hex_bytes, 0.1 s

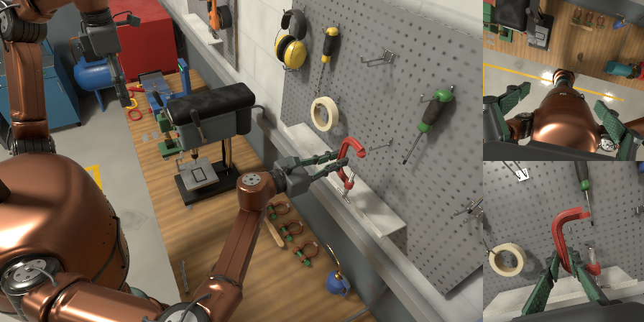R 262 581 585, 91 0 42, 42 0 -91, 21. L -328 429 699, 0 100 0, 42 0 -91, 138. Camera 2211, -1 71 71, 100 1 0

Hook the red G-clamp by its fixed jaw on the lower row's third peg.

801801860800800800FFD800800800800800800000
